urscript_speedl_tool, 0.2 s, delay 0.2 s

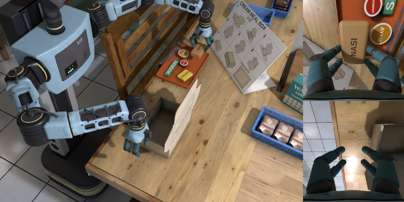R -43 966 607, 0 100 0, 48 0 88, 38, tips 19 -27 131, 19 27 131, -19 27 131, -19 -27 131. L 274 1055 1296, 0 100 0, -88 0 48, 52, tips 19 35 131, 19 -33 131, -19 -34 131, -19 35 131. Base. Camera 1139, 1 76 65, 100 -1 0

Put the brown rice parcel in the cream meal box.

speedl(in_tool([0.000, 0.000, 0.000, 0.00, 0.00, 0.00]), a=5) # right
rq_move(169) # right
set_thumb([0.000, 0.000, 0.000]) # right
set_index([0.000, 0.000, 0.000]) # right
set_middle([0.000, 0.000, 0.000]) # right
set_ring([0.000, 0.000, 0.000]) # right
speedl(in_tool([0.083, -0.014, -0.173, 0.00, 0.00, 0.00]), a=5) # left
rq_move(169) # left
set_thumb([0.000, 0.000, 0.000]) # left
set_index([0.000, 0.000, 0.000]) # left
set_middle([0.000, 0.000, 0.000]) # left
set_ring([0.000, 0.000, 0.000]) # left
set_base([0.000, 0.000, 0.00])
